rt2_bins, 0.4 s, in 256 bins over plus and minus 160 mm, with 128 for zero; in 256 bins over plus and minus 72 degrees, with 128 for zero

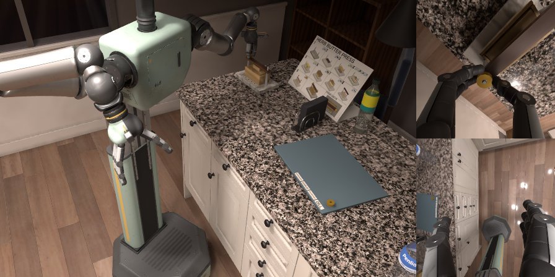R 379 -385 452, 43 8 -90, -38 -89 -26, 126, tips 0 -75 145, 23 74 147, 0 74 147, -23 74 147. L -22 863 141, 1 1 -100, 32 -95 -1, 23, tips 0 19 145, 23 -11 144, 0 -22 147, -23 -80 145. Base. Camera 980 -929 1187, -45 63 -63, 81 59 1

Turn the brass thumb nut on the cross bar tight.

0 127 128 128 128 128 128 0 128 128 128 128 128 128 128 128 128 128 128 128 128 128 128 128 129 48 237 128 128 128 128 128 128 128 128 128 128 128 128 128 128 128
